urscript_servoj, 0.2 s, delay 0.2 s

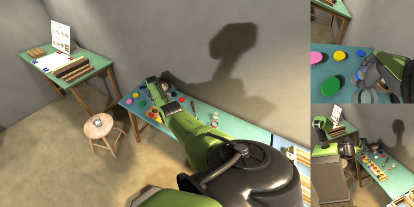R joints 49 13 37 -50 14, 717 -328 53, 0 0 -100, 93 -37 0, 33, tips 15 20 124, 24 68 125, 6 67 126, -10 40 63. Torso joints 749. Base. Head -30 49. Camera 118 -39 702, 57 -33 -75, -50 -87 0
servoj([0.8509, 0.2298, 0.6384, -0.8688, 0.2508])
rq_move(168)
set_thumb([0.015, 0.020, 0.124])
set_index([0.024, 0.068, 0.125])
set_middle([0.006, 0.067, 0.126])
set_ring([-0.010, 0.040, 0.063])
set_torso([0.749])
set_base([0.000, 0.000, 0.0000])
set_head([-0.5246, 0.8549])

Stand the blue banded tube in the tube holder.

servoj([0.8107, 0.2518, 0.9820, -1.1784, 0.2878])
rq_move(207)
set_thumb([0.016, 0.035, 0.122])
set_index([0.023, 0.061, 0.124])
set_middle([0.006, 0.060, 0.124])
set_ring([-0.010, 0.041, 0.058])
set_base([0.000, 0.000, 0.0003])
set_head([-0.5234, 0.8550])
